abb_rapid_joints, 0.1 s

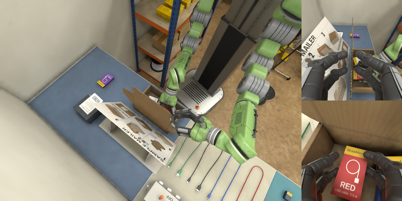R joints -27 9 35 67 26 -84 112, 641 94 852, 57 31 -76, 48 -88 0, 45, tips 18 -31 146, 18 30 146, -18 34 147, -18 -33 147. L joints 20 46 45 19 117 -135 65, 679 186 1106, 18 -87 -47, -98 -21 0, 15, tips 18 16 147, 18 -16 146, -18 -16 147, -18 16 147. Torso joints 643. Base. Camera 909 271 1763, -28 -30 -91, -76 65 2
T_ROB_R: MoveAbsJ [-27.0,9.2,34.9,67.2,25.7,-84.2,112.4], vmax, fine, tool0;
T_ROB_R: g_MoveTo 45.4;
T_ROB_R: Set_thumb [18.4,-30.9,146.4];
T_ROB_R: Set_index [18.4,30.5,146.3];
T_ROB_R: Set_middle [-18.4,33.6,146.9];
T_ROB_R: Set_ring [-18.4,-33.5,146.6];
T_ROB_L: MoveAbsJ [20.4,46.1,45.4,19.0,116.6,-135.5,65.5], vmax, fine, tool0;
T_ROB_L: g_MoveTo 15.3;
T_ROB_L: Set_thumb [18.4,15.5,147.0];
T_ROB_L: Set_index [18.4,-15.8,146.5];
T_ROB_L: Set_middle [-18.4,-15.7,146.7];
T_ROB_L: Set_ring [-18.4,15.7,146.6];
Set_torso [643.1];
Set_base [0.0,0.0,0.0];

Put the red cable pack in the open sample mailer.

T_ROB_R: MoveAbsJ [-26.9,9.3,34.7,67.0,25.6,-83.9,112.2], vmax, fine, tool0;
T_ROB_R: g_MoveTo 45.8;
T_ROB_R: Set_thumb [18.4,-31.4,146.5];
T_ROB_R: Set_index [18.4,31.2,146.2];
T_ROB_R: Set_middle [-18.4,2.6,137.9];
T_ROB_R: Set_ring [-18.4,-4.0,138.1];
T_ROB_L: MoveAbsJ [18.6,44.4,45.2,20.7,114.2,-132.7,64.2], vmax, fine, tool0;
T_ROB_L: g_MoveTo 15.5;
T_ROB_L: Set_thumb [18.4,14.7,146.4];
T_ROB_L: Set_index [18.4,-16.4,147.0];
T_ROB_L: Set_middle [-18.4,-16.5,147.1];
T_ROB_L: Set_ring [-18.4,16.4,147.1];
